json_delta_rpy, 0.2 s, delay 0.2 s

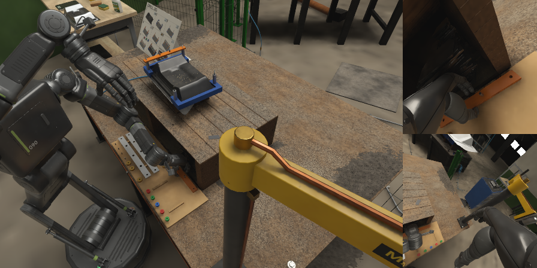R 431 71 639, 0 0 -100, 100 0 0, 96, tips 15 -12 123, 21 106 124, 4 106 125, -13 107 122, -28 104 102. L 483 261 16, 0 0 -100, -57 -82 0, 37, tips 15 -21 125, 24 -72 125, 6 -73 126, -10 -40 66, -22 -39 59. Base. Camera 885 -399 1090, -27 63 -73, 94 33 -5

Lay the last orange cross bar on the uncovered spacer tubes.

{"right": {"position": {"x": -0.3, "y": -0.2, "z": 0.1}}, "left": {"position": {"x": 0.2, "y": -0.1, "z": -0.6}, "rotation": {"roll": 0.1, "pitch": -0.1, "yaw": 0.0}}}
